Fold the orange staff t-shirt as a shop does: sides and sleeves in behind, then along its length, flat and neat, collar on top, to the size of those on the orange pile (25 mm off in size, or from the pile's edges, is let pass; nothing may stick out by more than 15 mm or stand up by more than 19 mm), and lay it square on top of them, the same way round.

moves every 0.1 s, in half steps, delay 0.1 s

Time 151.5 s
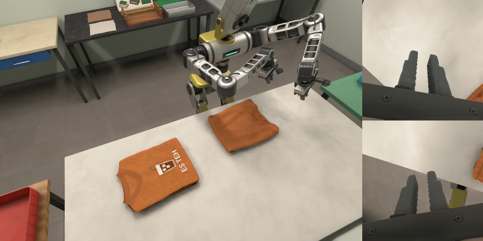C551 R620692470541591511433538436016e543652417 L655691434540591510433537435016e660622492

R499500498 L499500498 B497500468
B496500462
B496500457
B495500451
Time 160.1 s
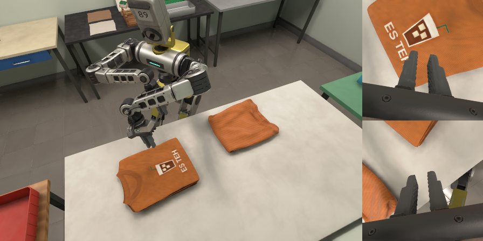C551 R469692411531591471410538521016e384652448 L458692363531591472410537521016e510622389

L502500499 B504500565
B505500571
B505501574
B505501575
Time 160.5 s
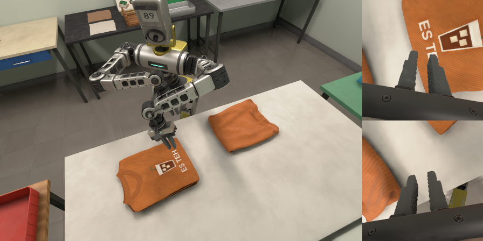C551 R485692411536591478407538504016e394652431 L483691361535591478407537503016e529622398

R503500501 B504500575
B504500572
B504500567
R499500498 B504500560
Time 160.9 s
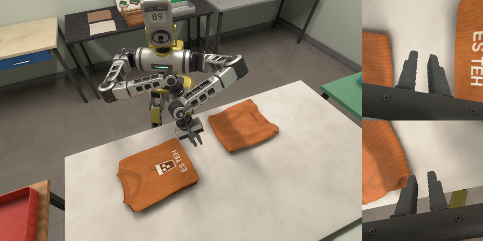C551 R505692416540591487409538480016e414652410 L516691367540591487409537480016e553622415

B503500551
B503500540
R498500501 B502500528
L497500499 B501500515
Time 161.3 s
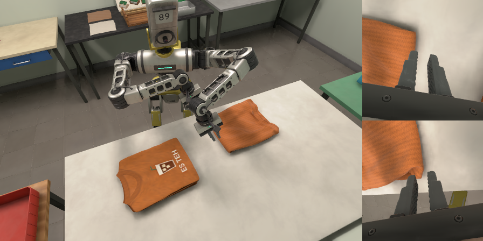C551 R515692420542591493413538468016e423652403 L532691373541591493413537468016e561622424

R497500499
hold
hold
L500500500
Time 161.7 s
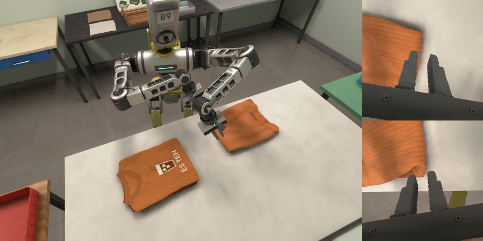C551 R516692420542591494414538466016e425652402 L535691374541591494414537466016e562622425

hold
hold
R504508501499500503537 L505508502501500502537
R510516503498500505500 L510516505499500504500
R515522506498500505500 L515522506498500507500
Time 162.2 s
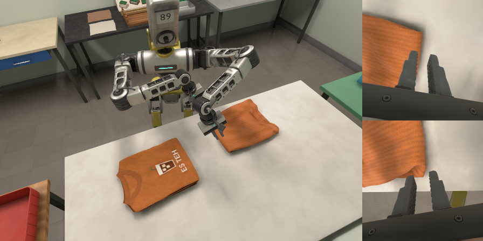C551 R517692420541591494414537466036e426652402 L535692374541591494413537466018e562622426

R516524505498500505500 L515524506499500509500e530522509
R518526504496500508500 L518528509501500508500e534534507
R521530505495500510500 L522532507499498509500
R522532507494500508500 L522534509499498509500
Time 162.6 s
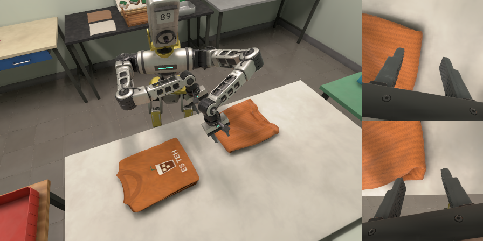C551 R520697421537593492412532465053e432653403 L538697376536593494412531466053e569627427

R522534507496500508500 L520532510499500511500
R521534505497500510500 L522534509499500511500
R523534507495500510500 L522534509499500509500
R522532507494500508500 L522532507499500509500
